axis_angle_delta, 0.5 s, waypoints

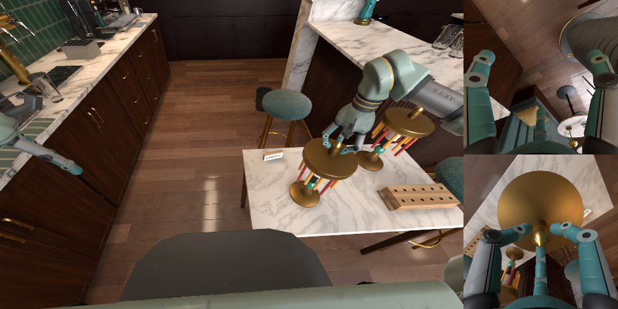R 474 -376 345, 0 0 -100, 95 32 0, 35, tips 0 -25 147, 22 13 146, -22 13 147. L 334 399 460, 0 0 -100, 0 -100 0, 142, tips 0 82 147, 71 -41 147, -71 -41 147. Base. Camera 102 -4 762, 64 -4 -76, -6 -100 0

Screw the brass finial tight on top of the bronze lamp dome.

right position: -0.1 -0.1 -0.1; rotation: 0.00 0.00 1.00 56.2; gripper: 3.5; thumb: 0.0 0.0 0.0; index: 0.0 0.0 0.0; middle: 0.0 0.0 0.0
left position: 0.0 0.0 0.0
base: 0.0 0.0 0.0
